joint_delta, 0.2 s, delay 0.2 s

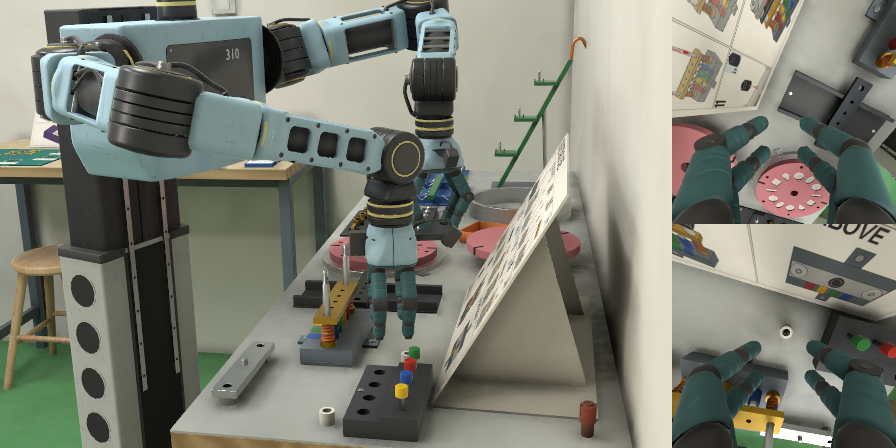R joints 89 28 -105 94 -92 75 -59, 471 -85 884, -1 0 -100, 57 -82 0, 46, tips 19 -31 130, 19 31 131, -19 31 131, -19 -31 131. L joints 109 52 -116 121 -86 75 -70, 403 180 951, 0 0 -100, -72 -70 0, 32, tips 19 24 131, 19 -24 131, -19 -23 131, -19 23 131. Torso joints 712. Base. Camera 1009 -1029 1302, -53 81 -25, 84 54 -4

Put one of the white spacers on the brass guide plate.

R483496489486482476520501t500500500i500500500m500500500r500500500 L500500500500501500500501t500500500i500500500m500500500r500500500 B500500500
